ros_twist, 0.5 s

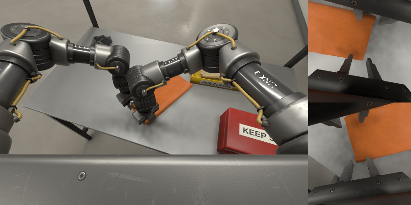R 374 34 42, 5 -1 -100, 67 -74 4, 39. L 455 104 43, 1 -5 -100, -66 75 -4, 41. Base. Head 0 61. Camera 116 0 672, 48 0 -87, 0 -100 0

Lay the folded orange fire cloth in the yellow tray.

right_twist: {linear: {x: 0.000, y: -0.004, z: -0.031}, angular: {x: -0.01, y: 0.00, z: -0.01}}
right_gripper: {position: 0.039}
left_twist: {linear: {x: 0.000, y: -0.002, z: -0.031}, angular: {x: 0.00, y: 0.00, z: 0.00}}
left_gripper: {position: 0.041}
cmd_vel: {linear: {x: 0.000, y: 0.000}, angular: {z: 0.000}}
head: {pan: 0.00, tilt: 0.00}
